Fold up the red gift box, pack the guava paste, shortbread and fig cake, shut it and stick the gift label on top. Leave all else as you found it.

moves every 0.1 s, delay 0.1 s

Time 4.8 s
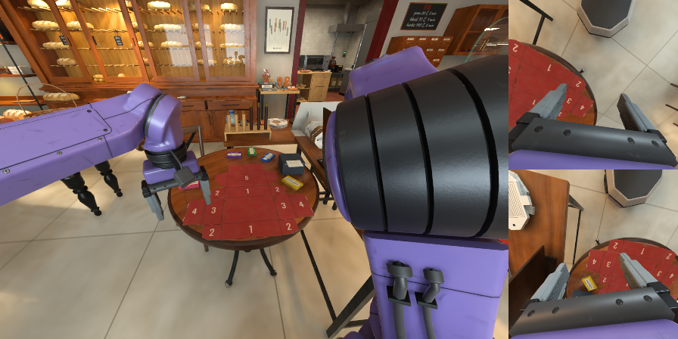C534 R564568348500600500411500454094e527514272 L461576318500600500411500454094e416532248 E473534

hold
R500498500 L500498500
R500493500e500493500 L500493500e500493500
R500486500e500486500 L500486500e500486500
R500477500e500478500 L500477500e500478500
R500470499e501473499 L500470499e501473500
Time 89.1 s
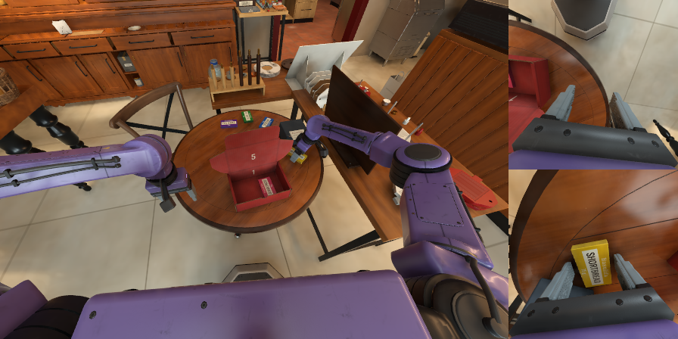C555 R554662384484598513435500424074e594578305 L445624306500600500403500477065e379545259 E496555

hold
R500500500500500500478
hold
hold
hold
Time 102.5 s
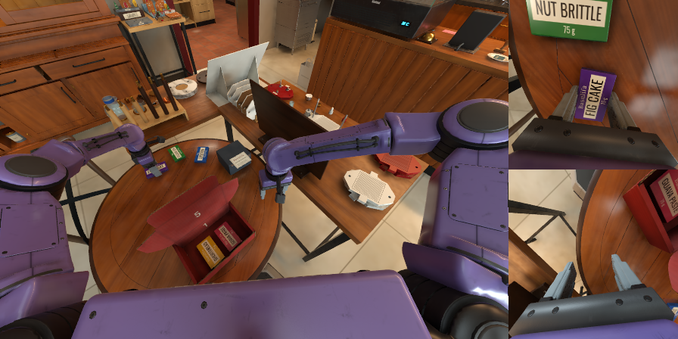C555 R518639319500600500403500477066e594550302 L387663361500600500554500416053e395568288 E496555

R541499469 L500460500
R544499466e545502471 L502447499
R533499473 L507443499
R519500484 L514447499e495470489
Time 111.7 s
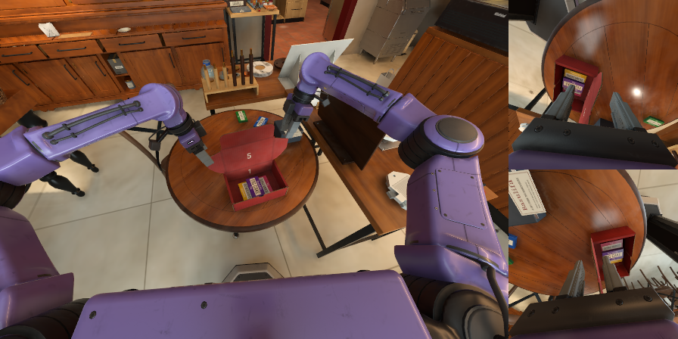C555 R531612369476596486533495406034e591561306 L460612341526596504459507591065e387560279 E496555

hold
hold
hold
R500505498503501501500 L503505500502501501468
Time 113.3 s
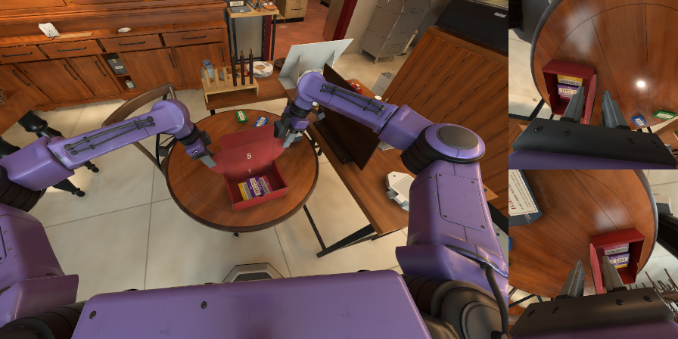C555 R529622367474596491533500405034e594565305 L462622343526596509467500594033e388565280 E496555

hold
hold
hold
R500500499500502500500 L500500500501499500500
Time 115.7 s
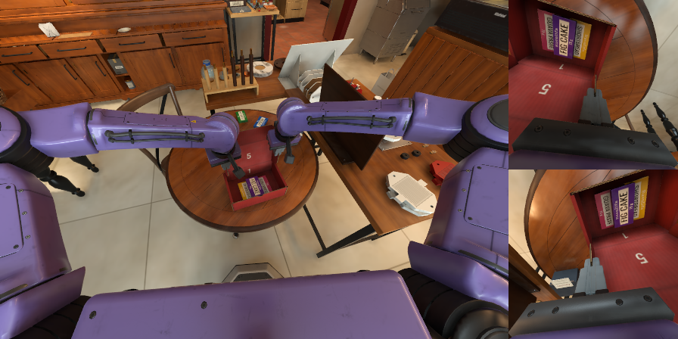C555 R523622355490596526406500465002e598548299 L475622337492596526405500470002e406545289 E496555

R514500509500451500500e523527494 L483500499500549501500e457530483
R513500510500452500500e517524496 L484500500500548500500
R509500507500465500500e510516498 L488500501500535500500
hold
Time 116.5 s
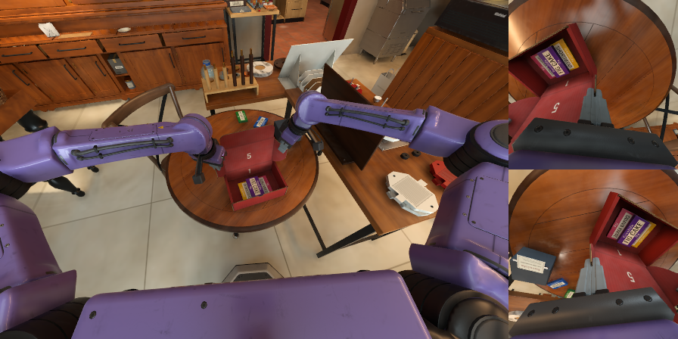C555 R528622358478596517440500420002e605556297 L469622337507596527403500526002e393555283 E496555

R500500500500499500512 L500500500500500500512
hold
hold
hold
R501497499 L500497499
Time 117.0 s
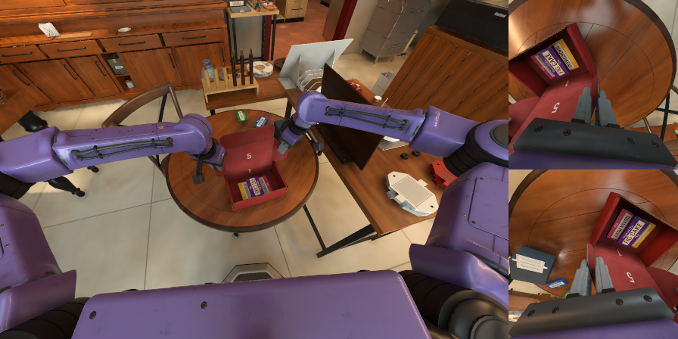C555 R528622358478596517440500420014e605556297 L469622337507596527403500526014e393555283 E496555

R505481494501500500500 L499482493501501501500
R510464490502502500500 L498464488
R509451492498510499500e504478489 L496451490498493500500
R506447498493519496500e489472498 L496447496492483499500
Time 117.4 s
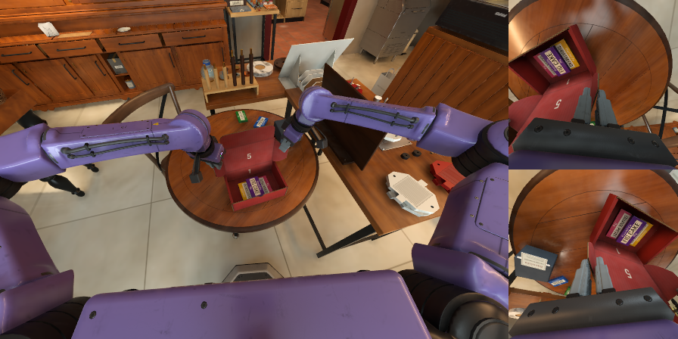C555 R530614356478596518438501421014e607553294 L469614335506596527403499525014e392551280 E496555

R500448506487528494500e470466508 L496447506486472497500
R494450513483534493500e457463513 L497450513482466496500
R489452515482536493500e448464514 L501452518482464495500
R482455512483535493500e443468513 L508455519483466496500
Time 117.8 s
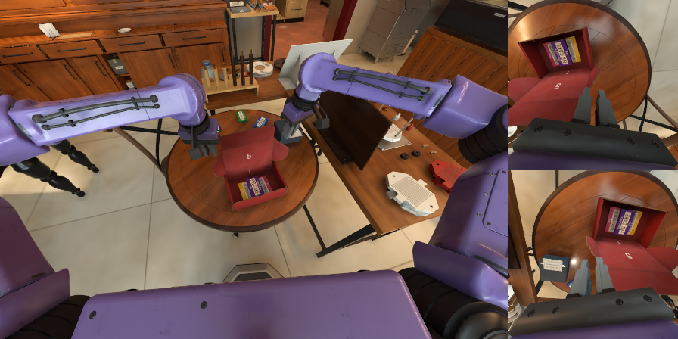C555 R529599358489599508416495445014e597542297 L468599337503599513400504493014e398541281 E496555

R464465503488527494500e441475513 L527466523487474497500
R449478497492517496500 L543478527491483498500
R454490495496509498500 L541490522
R471497497 L527497514
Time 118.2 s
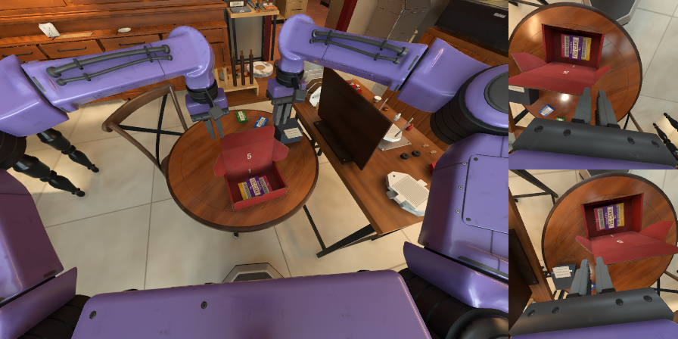C555 R517590359495600499406495467014e579536301 L477590345504600502405505470014e413536287 E496555

L512500506
hold
hold
hold
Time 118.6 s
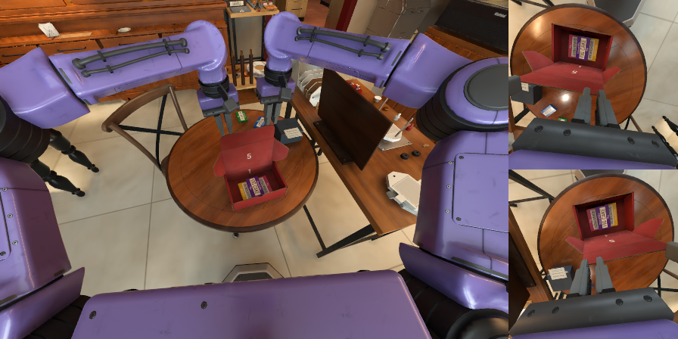C555 R514590359495600498405495469014e577535301 L480590347504600501405505469014e416535289 E496555

hold
hold
L499500500
hold
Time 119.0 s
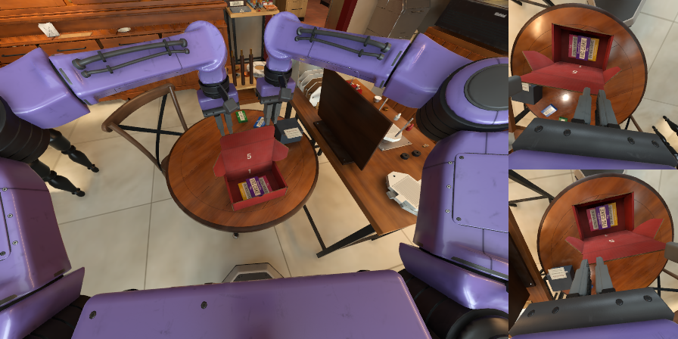C555 R514590358495600498405495469014e577535301 L480590347505600502405505469014e416535288 E496555

hold
L499500501
hold
hold
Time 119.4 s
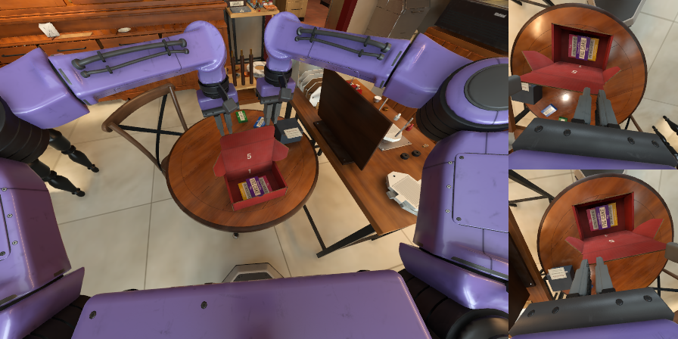C555 R514590359495600498405495469014e577535301 L480590347505600502405505469014e416535288 E496555

hold
hold
R499508503500499500500 L500508503500499500500e499507503
R498516505 L499516505
R498519505 L499519506
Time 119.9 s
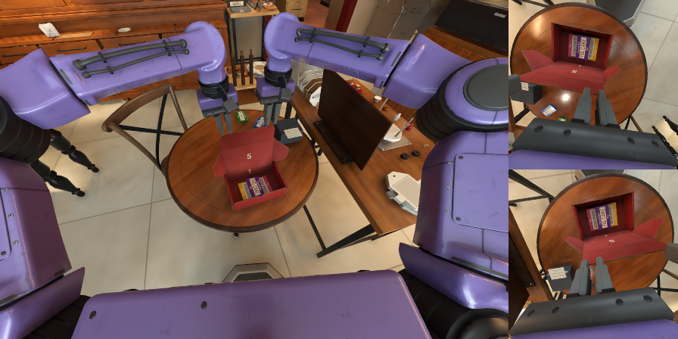C555 R514590359495600498405495468014e577535301 L480590347505600502405505468014e416536289 E496555

R499515503 L499516503
R501510495 L502510495
R505506486 L505506485
R507504477 L508504477
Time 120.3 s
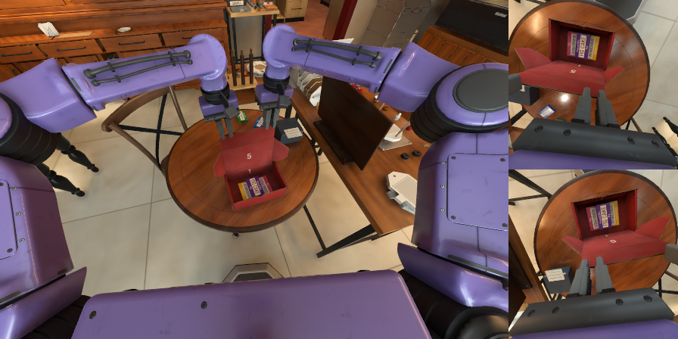C555 R514595359495600498405495468014e577537302 L480595347505600502405505468014e416538290 E496555

R509507473e524496491 L509506473e492497495
R509509474e524498491 L509509474
R508511476 L508511476
R507512480 L507512480
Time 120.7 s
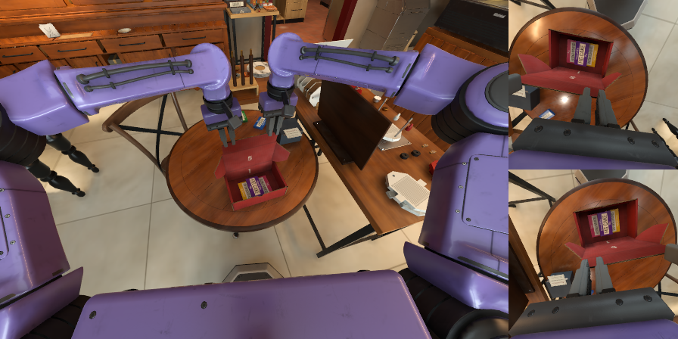C555 R516596352495600499405495468014e583536300 L482596340505600503405505468014e413537289 E496555

R506514483 L506513483
R505518486 L505517485
R505523487 L505523487
R504529489 L504529489
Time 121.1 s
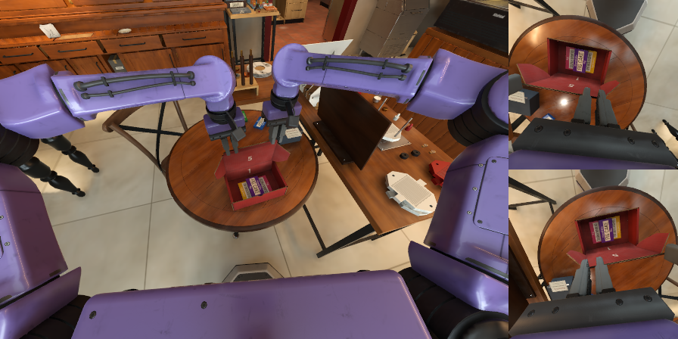C555 R518600346495600499406495468014e589536298 L484600334504600502405505468014e412536288 E496555

R503533491e509511503 L503533491e497511505
R502536495e506514506 L502536494e497515507
R501538498e502516508 L500538498e498518509
R499538502e499516509 L499538502e499518509
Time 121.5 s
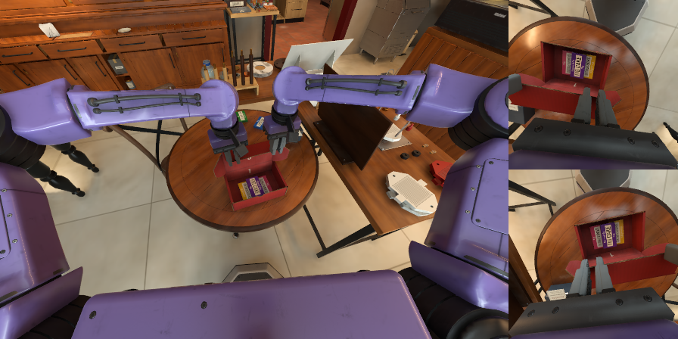C555 R519609343495600498405495468014e591538298 L485609331504600502405505468014e411539289 E496555

R499536504e498515509 L498535504
R499526503 L499526503
hold
hold
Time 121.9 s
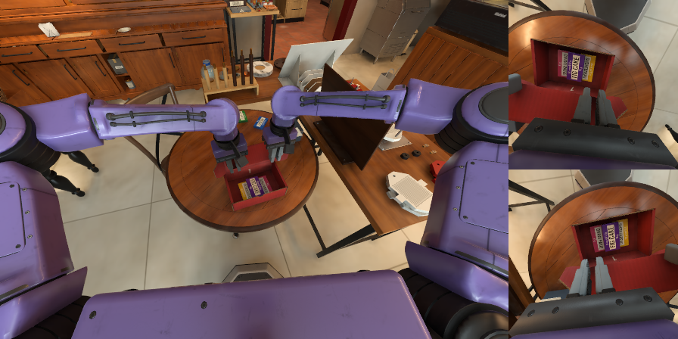C555 R519619343495600498405495468014e590542300 L485619332505600502405505468014e411544291 E496555

L500502500
hold
hold
hold
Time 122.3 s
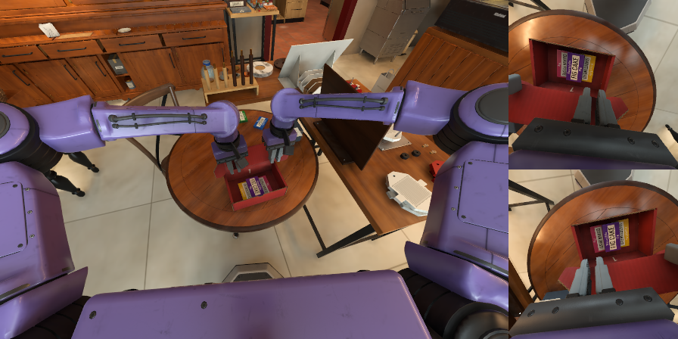C555 R519620344495600498405495468014e590543301 L485620332504600502405505468014e411544291 E496555

R500499501 L499499501
R503490501 L497490499
R507479503 L493479498
R517468506 L483468494
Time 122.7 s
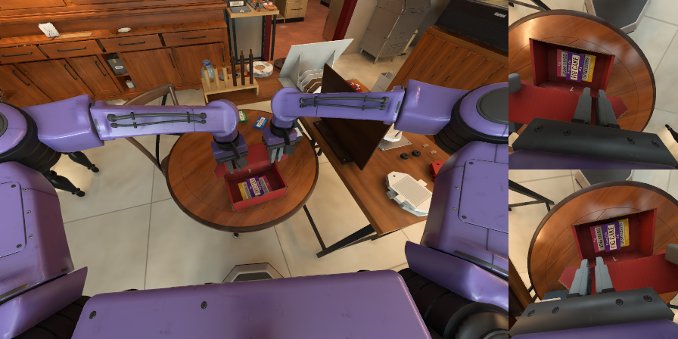C555 R519618344495600498405495468014e590543301 L484618332505600502405505468013e411544291 E496555

R528464510e518492486 L472465490e474487478
R542474518e524500487 L456473489e461495472
R551488524498500499500e523508491 L445488489498500500500e455505470
R548506526493499496500 L446505492492500499500e461514478
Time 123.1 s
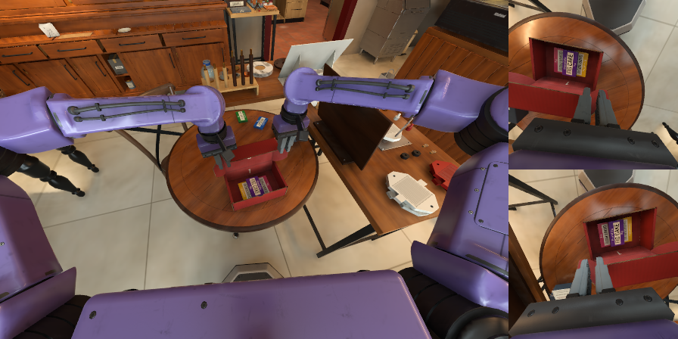C555 R528609347495600498406495468014e595540297 L475609329505600502405505468014e404540286 E496555

R538519524486499493500 L455519496485500497500
R524531519478499490500 L468531500476501495500
R513537516473499487500 L479538504470501493500
R506541513469499486500 L487541507466501493500
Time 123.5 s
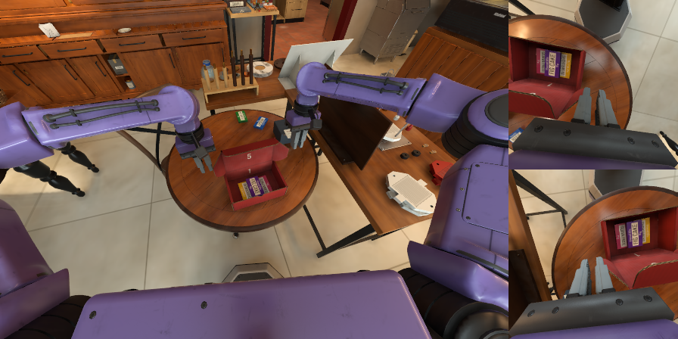C555 R540616355504598479405497468014e590546303 L461615328509598482405503468014e395547282 E496555

R502539511470499486500 L492540507467501492500e524535531
R500529507478499490500 L495529506476500494500
L498517503486500496500
hold
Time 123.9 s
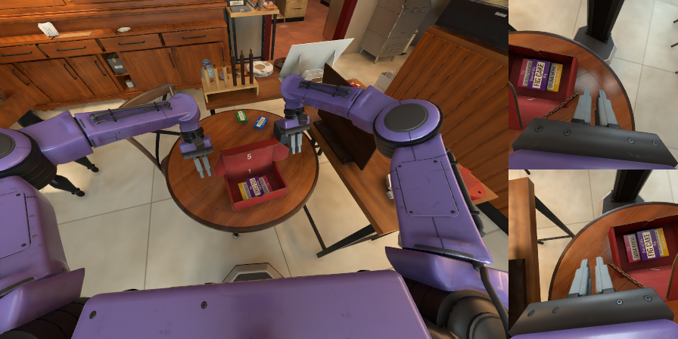C555 R541626357515587454405499467014e571557310 L459626329516587454405500468014e402556289 E496555

R500500499499500499500
hold
R500500501
hold
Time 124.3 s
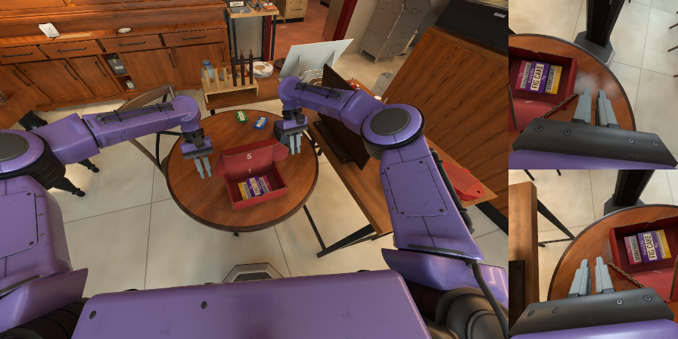C555 R541626358516587453406500467014e569558311 L459626330516587453405500468014e402557291 E496555

R498500499500500500486 L502500500500500500486
R488501495499501501500 L512501503501499499500
R476502492499502503500 L524502507501498497500
R467503489498503505500e494505501 L532503510502497495500
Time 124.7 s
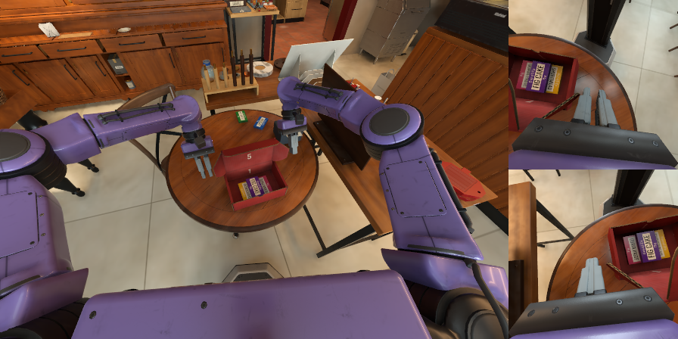C555 R539626357516587453405500468000e569558311 L461626330517587453405501467014e403557291 E496555

R465503488498504507500e497504501 L534503511502496494500
R470503489498503506500 L531503510502496494500
R477503490498503505500 L525503507502497495500
R485505491 L517505502
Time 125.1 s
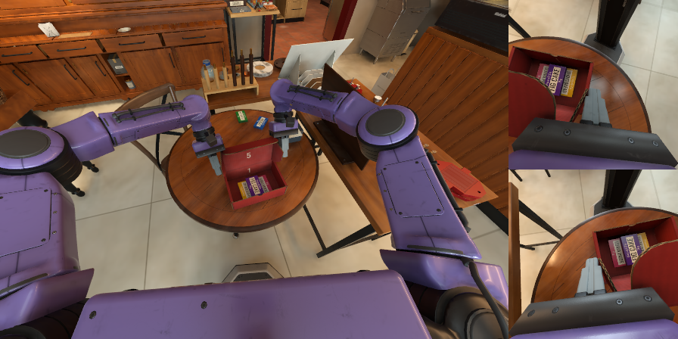C555 R528627353508586450405493471000e566559311 L471627334524586456407507464000e408558294 E496555

R492508491500501502500 L511508497
R499509487 L508509489502499500500
R504509481503500501500 L509509482503499500500e489502495
R507511477505500502500 L509511477505500502500
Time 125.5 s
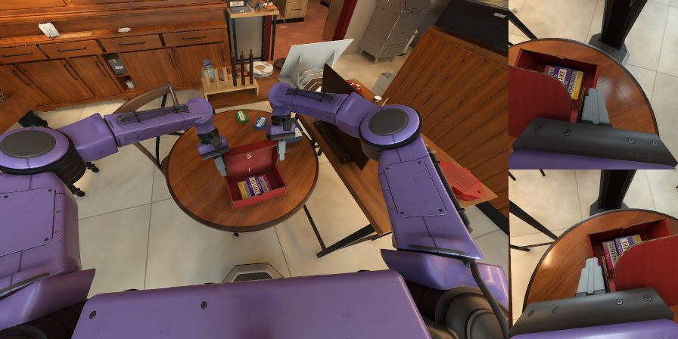C555 R527629350506587451404491472000e570558311 L475629332525587458408509463000e407559294 E496555

R508512477508500503500 L509512477507500502500
R508513477509500503500 L508513478509500503500
R507514478511500504500 L508514478510500504500
R507516479511500504500e536496488 L507516479511500504500
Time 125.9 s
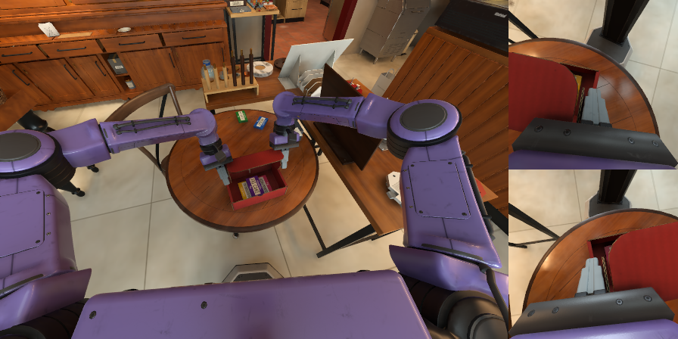C555 R530633343504591459405491472000e581554308 L477633325523591466407509463000e404558292 E496555

R506518481512500504500 L506517481512500504500
R505520483512499504500 L506519483512501504500
R506521485512499504500 L504520484512501504500e498498498
R514520489512498500500 L495520483510502508500e498496498
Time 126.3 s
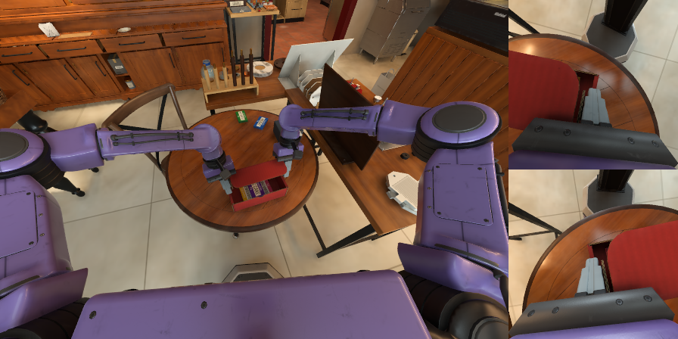C555 R531638338500595469405491470000e589553305 L479638320519595476407509465000e402556291 E496555

R521520494513498496500 L486520483508502512500
R522525495515498495500 L485525483510502513500
R518532494517499498500e519505491 L490531485512501512500
R511538492517499501500e520511492 L496538488514501509500
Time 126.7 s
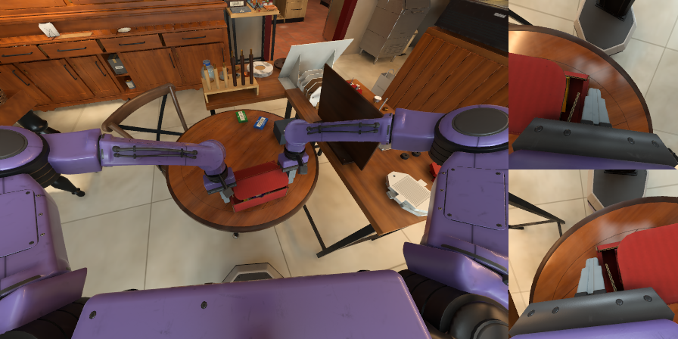C555 R537645336503599484405498468000e595552302 L476645315507599486406502467000e403555291 E496555

R506540492515500504500 L500540491514500507500
R503534494511500504500 L501533493510500504500e513508509
R502524495 L501524495e510510507
R501513497 L501514497
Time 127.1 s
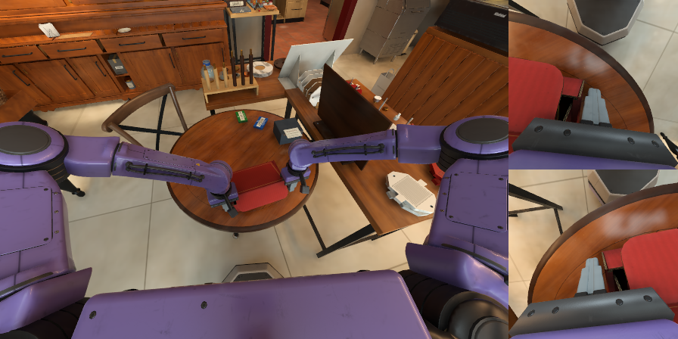C555 R539657333500600499405500467000e601557300 L475657312500600499406500467000e408556294 E496555

L500507498
hold
R500499501 L500499500
R499488503498500499500 L499488502498500500500
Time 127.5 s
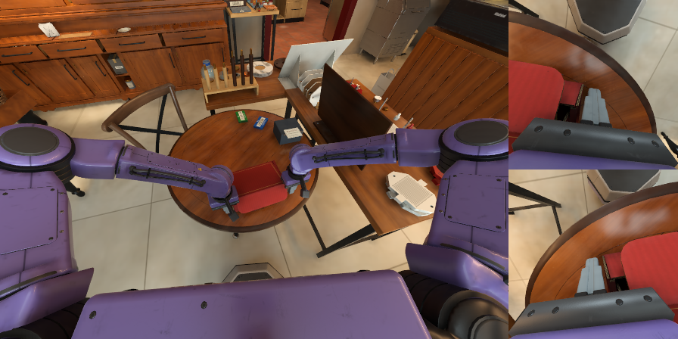C555 R539659333500600500405500467000e601558300 L475659311500600500406500467000e408557294 E496555

R498475506495500498500 L498475505495500499500
R497463508490500496500 L497463508490500497500e487489490
R497457509485500495500 L497457509486500495500e485492489
R496455512483499494500 L495455512483500494500e485495490
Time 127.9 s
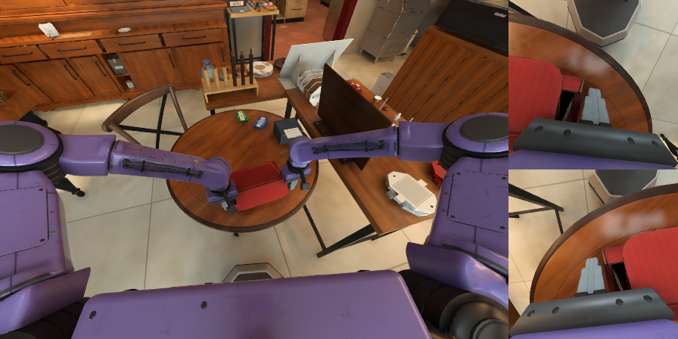C555 R539650335503600492405500468000e599553301 L475650313502600492406499467000e405553292 E496555

R495455516483499495500 L494455513484500494500e488495491
R494456524487500498500 L493454511489500494500e486490488
R492456532491501503500 L495451506497500493500e483486483
R483457539499502512500 L504447496510500493500e478477475
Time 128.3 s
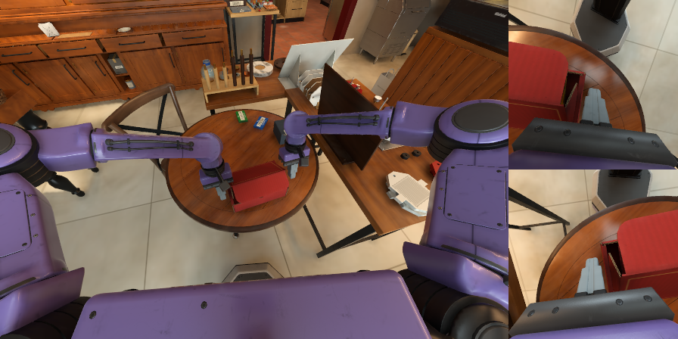C555 R538638340507597478406499467000e593550302 L473637316508598479406501467000e402552289 E496555

R472460543505503520500 L517447487522499493500e479471471
R458471537508503524500 L534457485528499492500e491471479
R447486528508503524500 L549471487528499491500e507475492
R436502516505503523500 L562488493525500490500e526482509
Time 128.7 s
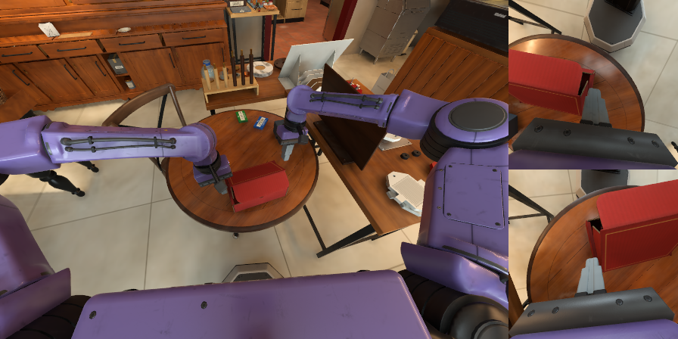C555 R526626353485597482407480469000e591551304 L481622314517599504407517468000e397543282 E496555

R427515508503502522500 L572501499522501489500e541488522
R422523501501502522500 L578510501520502488500e553492528
R424524497501501520500 L577513501518502488500e558497529
R443519496501501515500 L558510499513502491500
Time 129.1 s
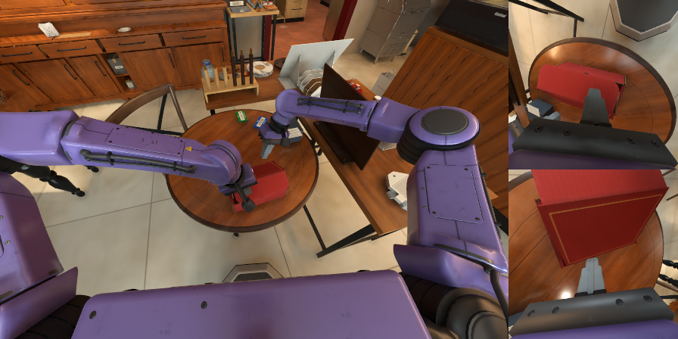C555 R504631354463592484413460471000e584559308 L503623313527593526409533475000e411539288 E496555

R466511497 L535506499
hold
R494502499 L505501500501500498500
R497501499500500501500
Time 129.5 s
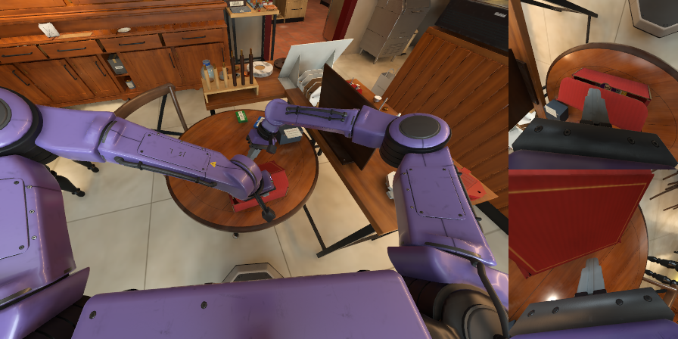C555 R496634354456589485416454471000e581562310 L511624313531590531410539478000e418539291 E496555

hold
hold
R501505496 L502505497
R502511492500499500500 L503510494500499500500
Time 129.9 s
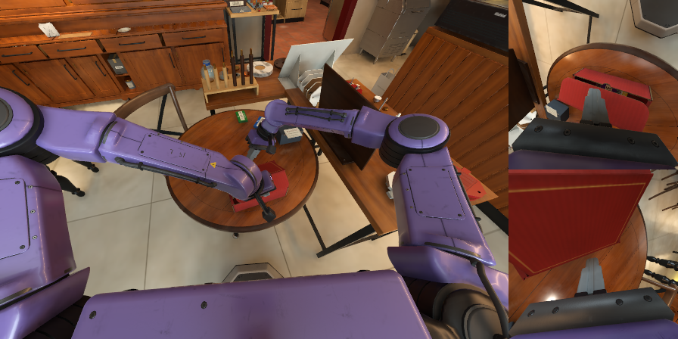C555 R495634354456588485417453471000e581563310 L511624313532589531411540478000e418539291 E496555

R502518492 L502514496
R502521495 L501515500
R501520498 L499514503
R500516499 L498513505
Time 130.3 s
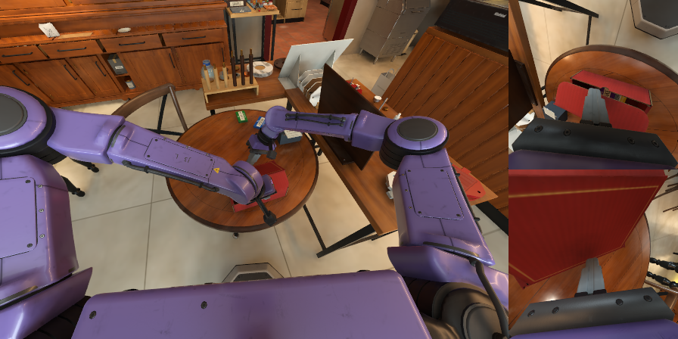C555 R496639352456588484417453470000e582564310 L512628312531589532411539477000e420540293 E496555

R500511499 L497514506
L497515507
L497516508
L497516510
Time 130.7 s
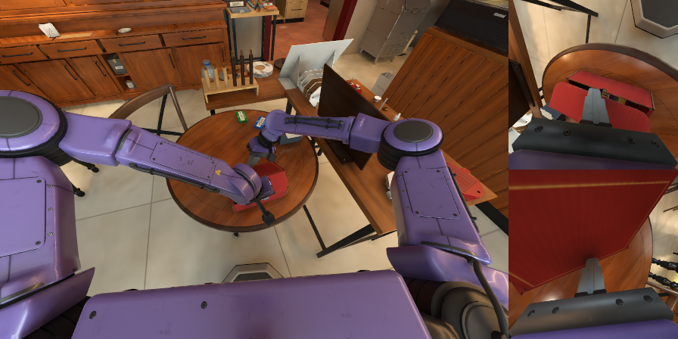C555 R496641352456588484417453470000e581566310 L511633315532589532411540477000e420543295 E496555

R500505500 L496515511e498513505
Re501505500 L496513512
L496512512
R500505499 L496512511
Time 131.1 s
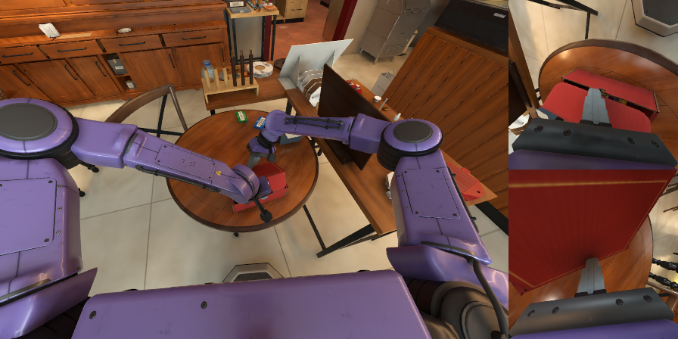C555 R496641352456588484417453470000e582566310 L510637318532589532411540478000e420547296 E496555

L497513509
R500506499 L497513508
R500506499 L498513505
R500507499 L499513502
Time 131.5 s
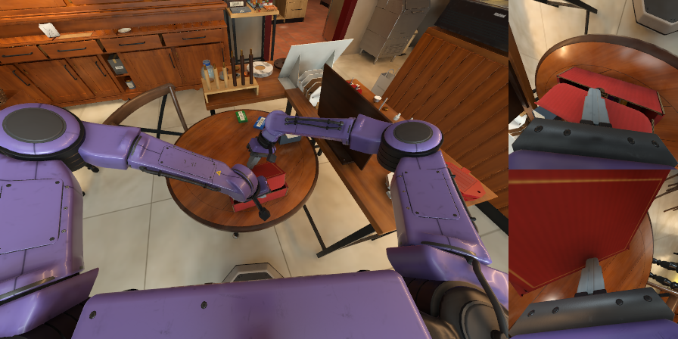C555 R496642352456588484417453470000e582566310 L509641320532589532411539477000e420549297 E496555

R500508499 L500512501
R500508499 L500510500
R500508499 L500507499
R500508499 L501503497
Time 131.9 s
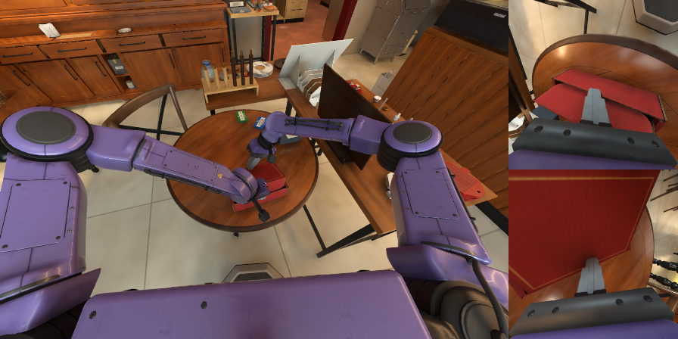C555 R496643351456588484417453470000e582567310 L509644320532589532411540477000e420551298 E496555

R500508499 L503498493
L504492488
L502479484
L499468482e493478490
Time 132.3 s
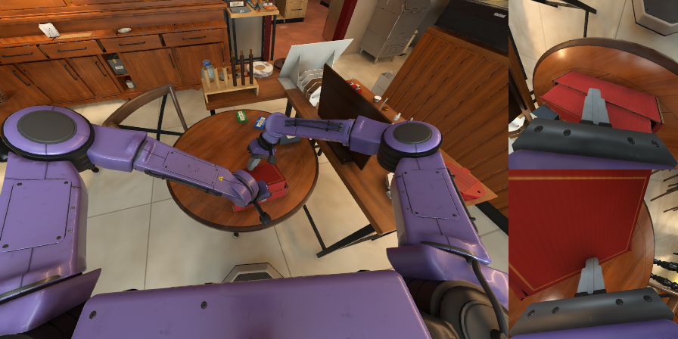C555 R496643351456588484417453470000e582567310 L510642316532589532411539477000e421549297 E496555

L497470487
hold
hold
L500498500
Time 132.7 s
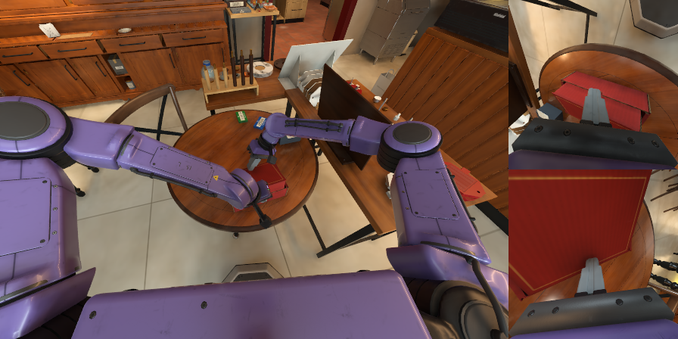C555 R496643351456588484417453470000e582567310 L510635313532589532411540477000e419545295 E496555

hold
hold
L491495507494499503500
L483490513489499506500
L475484518484498509500e486495492
